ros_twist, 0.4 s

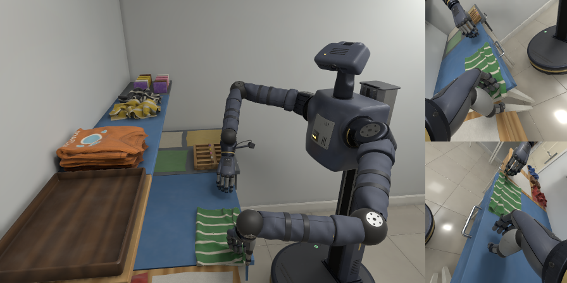R 484 -82 846, 1 -5 -100, 34 94 -4, 30, tips 15 24 124, 21 69 125, 4 69 125, -13 69 122, -28 72 109. L 545 303 842, 1 7 -100, 11 99 7, 40, tips 15 -19 124, 21 -74 125, 4 -74 126, -12 -75 122, -28 -77 109. Base. Camera 795 971 1556, -20 -89 -41, -97 23 -2

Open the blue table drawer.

right_twist: {linear: {x: -0.072, y: 0.032, z: 0.012}, angular: {x: 0.16, y: -0.19, z: -0.67}}
right_gripper: {position: 0.020}
right_thumb: {thumb_x: 0.003, thumb_y: 0.023, thumb_z: -0.005}
right_index: {index_x: 0.000, index_y: -0.013, index_z: -0.003}
right_middle: {middle_x: 0.000, middle_y: -0.010, middle_z: -0.002}
right_ring: {ring_x: 0.000, ring_y: 0.000, ring_z: 0.000}
right_little: {little_x: 0.000, little_y: 0.000, little_z: 0.000}
left_twist: {linear: {x: 0.000, y: 0.000, z: 0.000}, angular: {x: 0.00, y: 0.00, z: 0.00}}
left_gripper: {position: 0.040}
left_thumb: {thumb_x: 0.000, thumb_y: 0.000, thumb_z: 0.000}
left_index: {index_x: 0.000, index_y: 0.000, index_z: 0.000}
left_middle: {middle_x: 0.000, middle_y: 0.000, middle_z: 0.000}
left_ring: {ring_x: 0.000, ring_y: 0.000, ring_z: 0.000}
left_little: {little_x: 0.000, little_y: 0.000, little_z: 0.000}
cmd_vel: {linear: {x: 0.000, y: 0.000}, angular: {z: 0.000}}
